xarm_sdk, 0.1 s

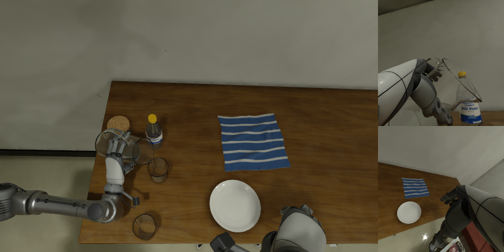R 617 -186 497, 0 0 -100, 100 0 0, 104, tips 9 -10 133, 25 112 135, 7 113 135, -11 113 131. L 627 306 152, 88 37 -31, -8 -53 -85, 98, tips 9 9 132, 25 -108 136, 7 -102 136, -11 -106 132. Camera 450 -99 977, 41 33 -85, 70 -71 6
right.set_servo_cartesian([617.3, -186.4, 497.5, -179.8, 0.1, 90.0])
right.set_gripper_position(850)
right.move_thumb(8.8, -9.9, 133.1)
right.move_index(24.9, 112.2, 134.9)
right.move_middle(6.5, 112.7, 135.3)
right.move_ring(-11.4, 113.1, 131.4)
left.set_servo_cartesian([627.5, 305.8, 151.9, -110.1, -25.6, -58.1])
left.set_gripper_position(806)
left.move_thumb(9.0, 9.3, 132.1)
left.move_index(24.9, -108.4, 136.0)
left.move_middle(6.7, -102.2, 136.3)
left.move_ring(-10.8, -106.1, 131.7)

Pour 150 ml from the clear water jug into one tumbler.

right.set_servo_cartesian([616.5, -187.2, 497.8, -179.9, 0.0, 90.0])
left.set_servo_cartesian([626.7, 304.2, 155.8, -109.4, -21.6, -58.4])
left.set_gripper_position(680)
left.move_thumb(-1.9, -11.8, 132.0)
left.move_index(26.4, -92.4, 139.1)
left.move_middle(6.8, -89.1, 135.9)
left.move_ring(-10.6, -97.8, 132.4)
